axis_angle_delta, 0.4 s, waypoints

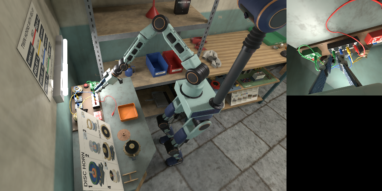R 646 -221 90, 72 5 -69, -7 100 0, 21. Base. Camera 532 658 1017, -17 -63 -76, -98 22 4

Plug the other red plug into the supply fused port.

position: -3.7 1.8 4.5; rotation: -0.75 -0.10 0.65 20.9
base: 0.0 0.0 0.0
